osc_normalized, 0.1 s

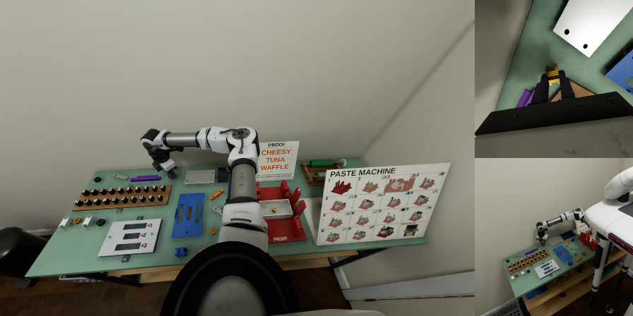R 734 277 41, 1 0 -100, -72 -70 -1, 21. Base. Camera 250 -6 656, 68 -5 -73, -8 -100 0

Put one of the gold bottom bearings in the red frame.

[-0.064, -0.114, 0.066, 0.001, -0.002, 0.044, 0.80, 0.000, 0.000, 0.000]
